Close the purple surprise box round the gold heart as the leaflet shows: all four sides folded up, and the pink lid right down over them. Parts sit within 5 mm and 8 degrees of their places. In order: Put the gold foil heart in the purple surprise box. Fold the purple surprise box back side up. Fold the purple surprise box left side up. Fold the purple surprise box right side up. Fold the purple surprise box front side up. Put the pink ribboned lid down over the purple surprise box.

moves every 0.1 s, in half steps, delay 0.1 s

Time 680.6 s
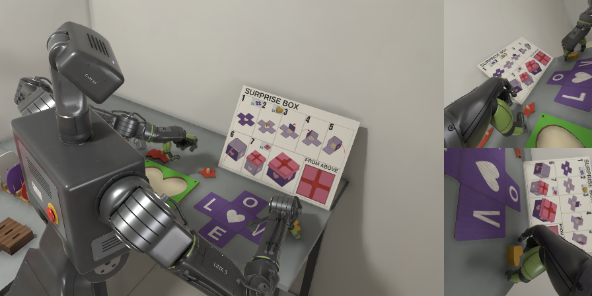C536 R569759512549587509482500598048t515503624i515590625m507543574r490540566l479539560e528719413 L485735565547588506416546471022t516479606i517427607m506457575r490460566l479461559e369683563

R503498499500508500500t500512500i500487500
R504498497502516501500
R501498498502512501500t500511500i500488500
Rt500508500
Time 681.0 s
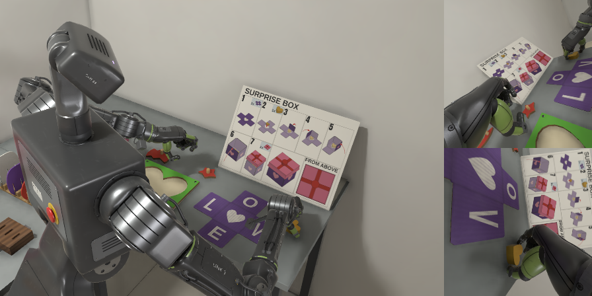C536 R570759511549587506488500599032t515514624i515578625m507543574r490540566l479539560e527720414 L485735565547588506416546471022t516479606i517427607m506457575r490460566l479461559e369683563

Rt500502500i500496500
Rr500500499l500500499
Rt501505499i501491499m500500497r500500497l500500498
Rt501511498i501488498l501500497
Rm500500497r500500497
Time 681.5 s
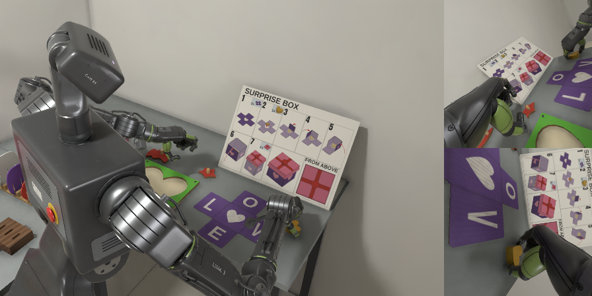C536 R570759512549587506489500599029t515515625i515575625m507543573r490540565l479539559e526720414 L485735565547588506416546471022t516479606i517427607m506457575r490460566l479461559e369683563

Rt500514498i501486497m500500497r500500497l501501497
Rm500500497r500500497
Rm500500497r500500497l500500498
R499494497m500500497r500500497l500500498
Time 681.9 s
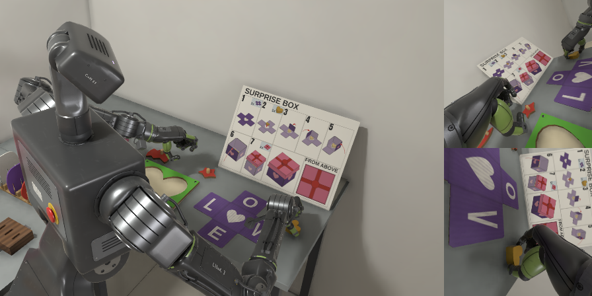C536 R570759512549587506489500599027t515516624i515574625m507543569r490540561l479540555e526720414 L485735565547588506416546471022t516479606i517427607m506457575r490460566l479461559e369683563

R499478497
R501458498t501514498m500500497r500501497l500501498
R498432499
R493416501500496500500
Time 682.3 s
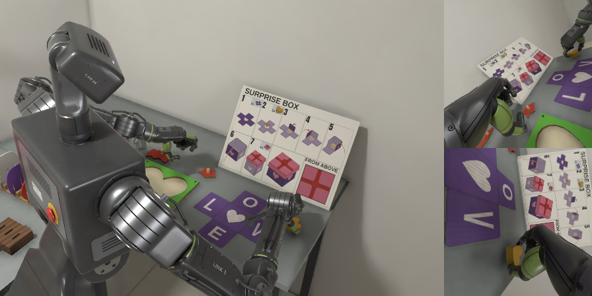C536 R570755512549587506489500599027t515516624i515574625m507543566r490540558l479540553e527719414 L485735565547588506416546471022t516479606i517427607m506457575r490460566l479461559e369683563

R471424507499484502500m500501498r500501499l500501499
R449444513499472502500
R436468517500466500500
R431488516500462500500m500501500r499501499
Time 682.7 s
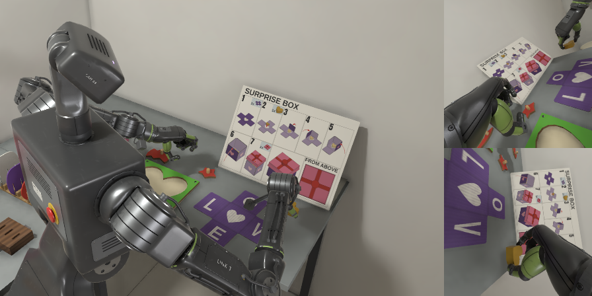C536 R564740513548587511478500598028t515516624i515574625m507544563r490542557l478541551e531715415 L485735565547588506416546471022t516479606i517427607m506457575r490460566l479461559e369683563

R430496518500460500500
R430496518499460502500
R430496518501462503500
R432498519502462501500
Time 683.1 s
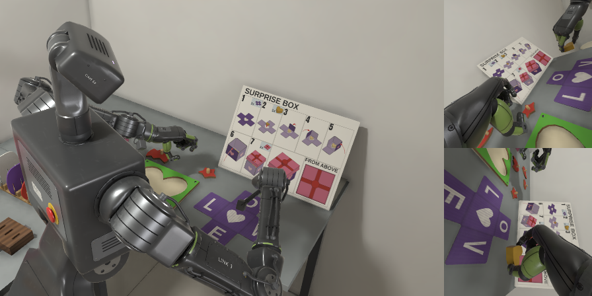C536 R548738518543587524451500587028t515516624i515574625m507545563r490542556l478542551e532714416 L485735565547588506416546471022t516479606i517427607m506457575r490460566l479461559e369683563

R430500518500462500500
R433506517499462502500
R441526515499466502500
R455544511502474501500
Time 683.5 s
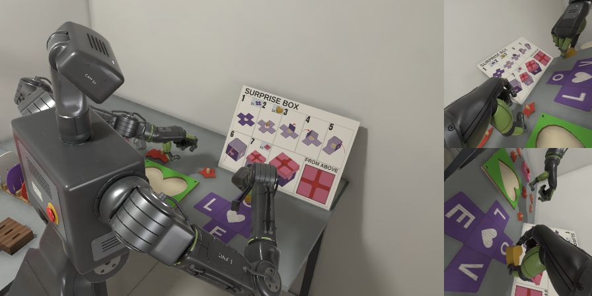C536 R533739523535587535429500570028t515516624i515574625m507545563r490542556l478542551e532714419 L485735565547588506416546471022t516479606i517427607m506457575r490460566l479461559e369683563

R475546504502486501500
R492536498
R499522497
R501510498
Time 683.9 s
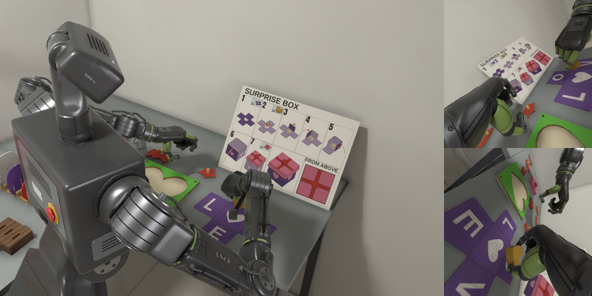C536 R527748525530587539421500561028t515516624i515574625m507545563r490542556l478542551e529717420 L485735565547588506416546471022t516479606i517427607m506457575r490460566l479461559e369684563

hold
hold
hold
R493512492498500499500
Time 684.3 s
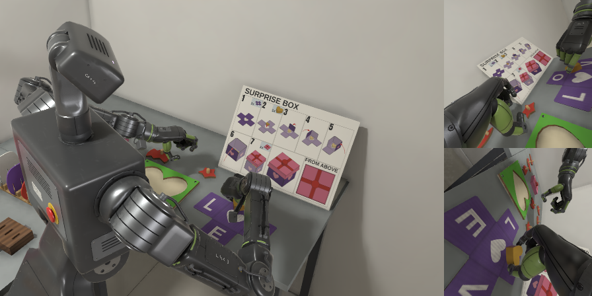C536 R527749525530587539421499561028t515516624i515574625m507545563r490542556l478542551e529717420 L485735565547588506416546471022t516479606i517427607m506457575r490460566l479461559e369684563

R486526488
R485532487498498499500
R488528489
R493522492
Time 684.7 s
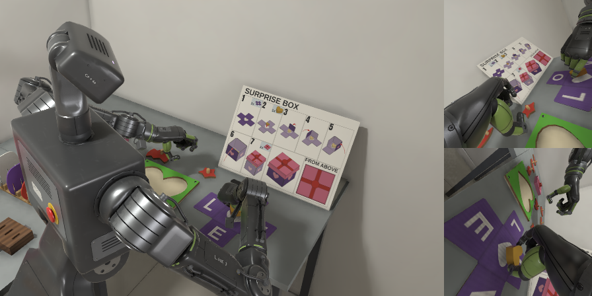C536 R525755524530587539420501560028t515516624i515574625m507545563r490542556l478542551e527719419 L485735565547588506416546471022t516479606i517427607m506457575r490460566l479461559e369684563

R497516496499500502500
R499510497
R499504497500500500500
hold
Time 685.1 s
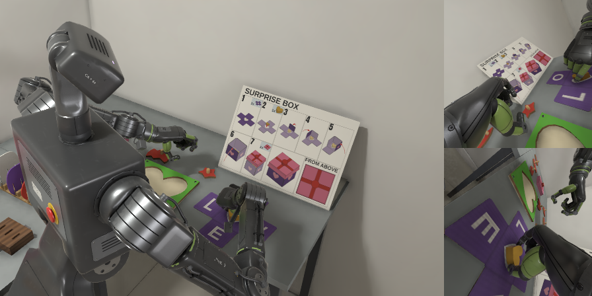C536 R524758523529588538420500560028t515516624i515573625m507545563r490542556l478542551e526720418 L485735565547588506416546471022t516479606i517427607m506457575r490460566l479461559e369684563

R499500497
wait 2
R499498497t500507499i501493499
Rt501500500i500500501
R499496497t500498500i500502500
Rt500496500i500504500
R501492498t500490500i500512500m500499503r500499502l500499502
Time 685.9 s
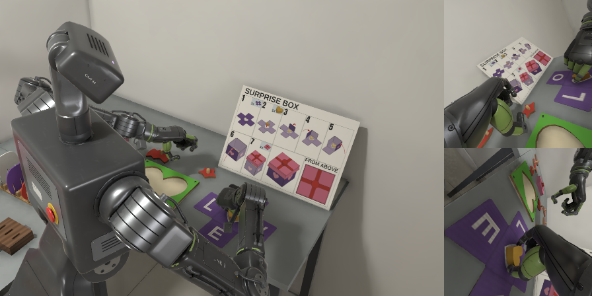C536 R524758523529588538420501560031t515514624i514575626m507545563r490542556l478542551e526720418 L485735565547588506416546471022t516479606i517427607m506457575r490460566l479461559e369684563

R501486498t500490500i500513500m500499507r501497503l500499504
R501468498t500494500m500498507r500499506l500499503
R501452498t500499500m500500506r500500504l501499505
R501450498m500500504r500500503
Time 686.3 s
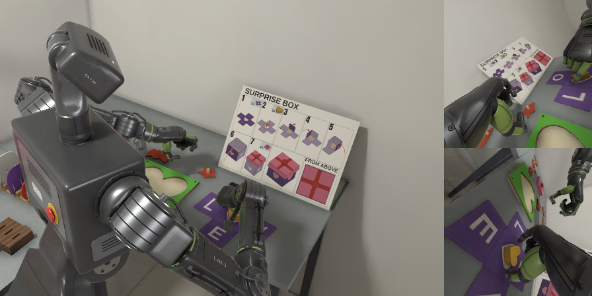C536 R524755523530588538420501560046t515504624i515588625m507544569r490540560l478540554e527719418 L485735565547588506416546471022t516479606i517427607m506457575r490460566l479461559e369684563

R499458497m500500503r500500502l501499503
R498470499r500500502
R499486497r500500502l500500501
R499494497r500500502l500500501
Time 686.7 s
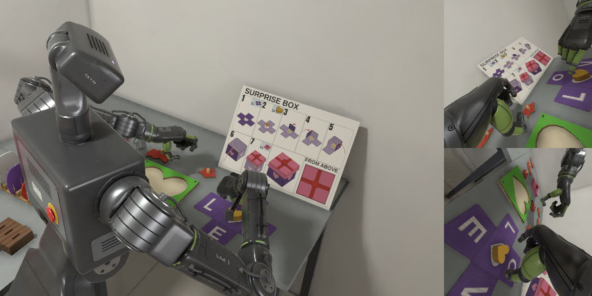C536 R524747523530588538420501560046t515505624i515589625m507543573r490540563l479539558e529717419 L485735565547588506416546471022t516479606i517427607m506457575r490460566l479461559e369684563

Rm500500501r500500502
hold
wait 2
Rt500496500i500505500
Rt500490500i500511500
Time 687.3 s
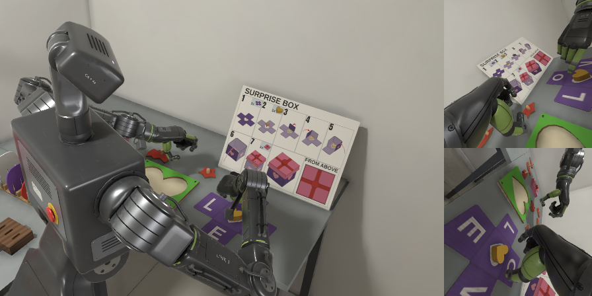C536 R524746523529588538420501560048t515504624i514590625m507543574r490540566l479539559e530716419 L485735565547588506416546471022t516479606i517427607m506457575r490460566l479461559e369684563

Rt500486499i501512499
Rt500487498i501510498
Rt500493499
hold
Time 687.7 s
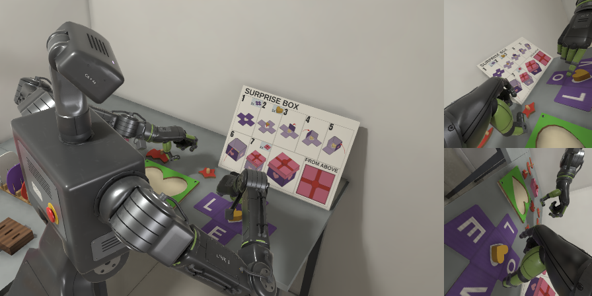C536 R524746523529588538420501560069t515490623i515604624m507543574r490540566l479539559e530716419 L485735565547588506416546471022t516479606i517427607m506457575r490460566l479461559e369684563

hold
hold
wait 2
R496498491504512509500t500504501i500493502 L539508488501502507500
R491498483506524517500t500511501i500482497 L578520480500504516500
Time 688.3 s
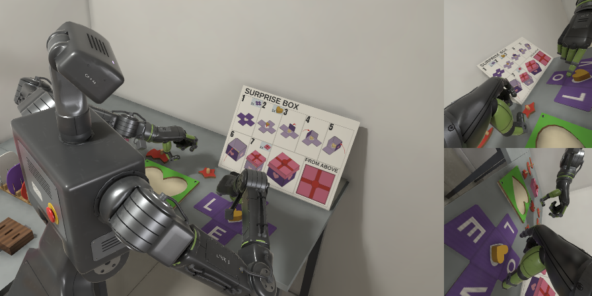C536 R524746523529588538420501560071t515488623i515605624m507543574r490540566l479539559e530716419 L485735565547588506416546471022t516479606i517427607m506457575r490460566l479461559e369684563

R491502479509530521500t500514501 L597524474500506521500
R492502482509530521500t500512497i500488489 L594524475500506521500e614524522
R489500482509530521500t500510492i501488485 L591522473498506520500
R487498481509528521500t501512484i501489488 L589522476498504520500
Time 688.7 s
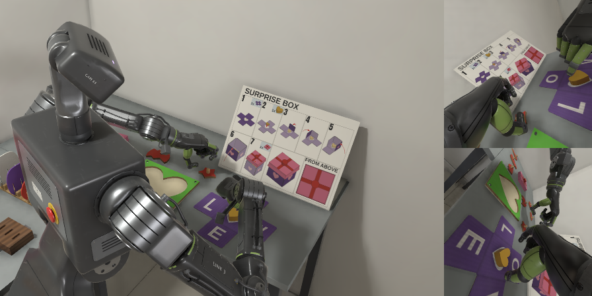C536 R522747520524590537434487574046t515503624i515585619m507543574r490540566l479539559e525721413 L503741560535594503410534474022t516479606i517427607m506457575r490460566l479461559e390691567

R487500479509528521500t501510485i501490494 L590522475498504520500
R488502480507530520500t501511490 L590524475499506518500
R490502481507530520500t501511496i501495500 L589524476499506518500
R487500481509528521500t500504499i500499500 L588526478500506521500
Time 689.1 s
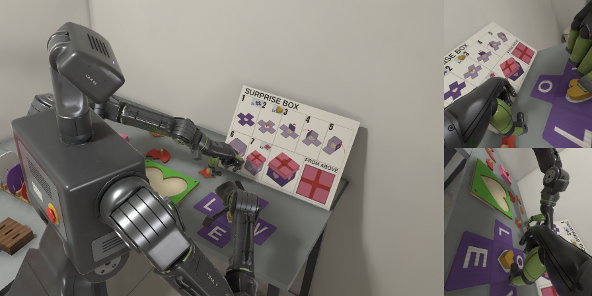C536 R519747515517591538458472586023t517519607i517571607m507543574r490540566l479539559e516728404 L524747555519598500404518478022t516479606i517427607m506457575r490460566l479461559e421693566

R487500481509528521500t500503499i501496498m500500499r500500499l500500499 L581530479500506525500
R488502480507528520500t500500501i500498500m499500500r500500501l501500500 L568536481499506527500
R487502481508528518500t500503501r500500501 L543538489499508527500
R486502483510530519500t500503499i500498500r500501500 L518536496499508527500
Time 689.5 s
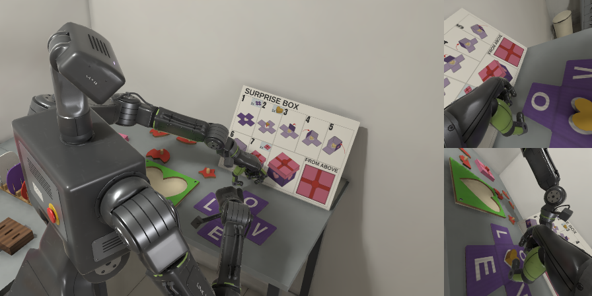C536 R517747512512591540479463590017t517523606i517568606m506543574r490540566l479539559e509731400 L539754551502600498402502482022t516479606i517427607m506457575r490460566l479461559e439692559

R489504487509530521500t501509497i502491497m500500497r500500497l500500498 L502522501499504518500
R490508490507528520500t500501500i500498500m501500500r500500499l499500500e429520497 L498508499
R492512493507528520500i499503501r500500501l500500501 L497500501500500500500
R494516494507530520500i499505502
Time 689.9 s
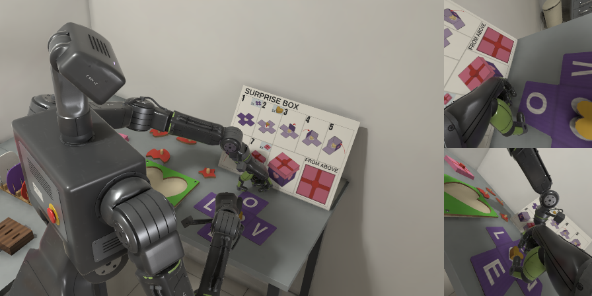C536 R515749509507590544505456590008t517529605i518562606m506543573r490540565l479539558e495736396 L541759550489599497402489486022t516479606i517427607m506457575r490460566l479461559e448691554

R497520496507530520500r500500501 L500498500500500500500
R498518499507528520500e444508505
R498520499507528520500e455506502 L498498499
R498518499506526517500e462504502
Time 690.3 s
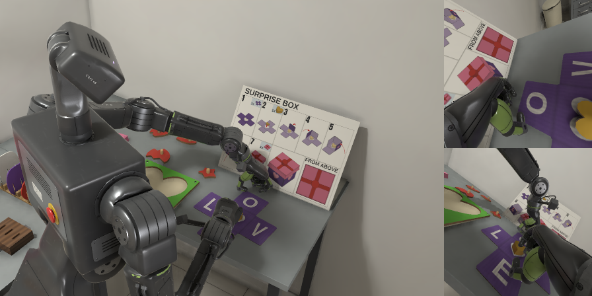C536 R515753509503588548531454583014t517526606i517567608m507543574r490540566l479539560e480739397 L541760550489599497402488486022t516479606i517427607m506457575r490460566l479461559e449691553

R497510498505516512500e479502500
R498502499503508504500e499498497
hold
R499498497500500500500e514498496
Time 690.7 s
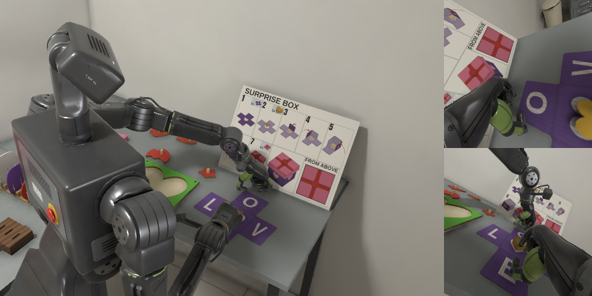C536 R515755509501586551546454576014t517526606i517567608m507543574r490540566l479539560e476739397 L541760551489599497402489486022t516479606i517427607m506457575r490460566l479461559e449692553

Re512500495
R498498499
hold
hold
hold
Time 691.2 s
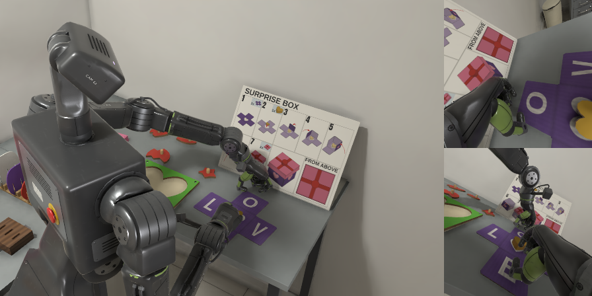C536 R515755509501586551546455576014t517526606i517567608m507543574r490540566l479539560e477739396 L541760551489599497402488486022t516479606i517427607m506457575r490460566l479461559e449692553

hold
hold
R497498501
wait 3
R501504498 L498506499
R501512498501500498500e513498493 L498514499499498502500
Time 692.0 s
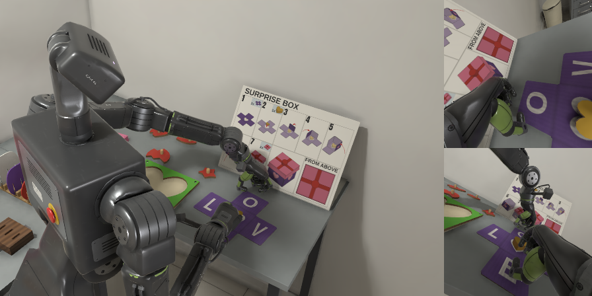C536 R514755509501586551546455576014t517526606i517567608m507543574r490540566l479539560e477739396 L541760551489599497402489486022t516479606i517427607m506457575r490460566l479461559e449692553

R501516498e517498491 L497516496
R499516497e516498493 L494510494
R498512499e509498496 L491504488
R498508499 L487500486
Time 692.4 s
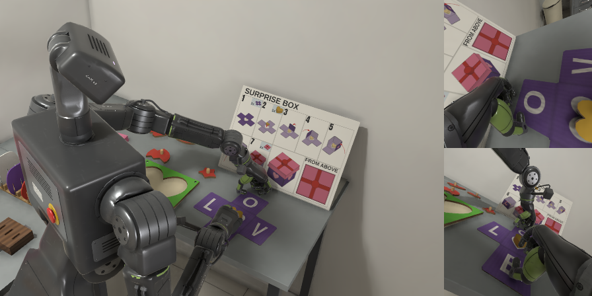C536 R515759509502586551545454576014t517526606i517567608m507543574r490540566l479539560e480738395 L541763550488599497402488485022t516479606i517427607m506457575r490460566l479461559e449693552

R498510499 L487500486e494496506
L489502487
L492500486
L493500487i501505500
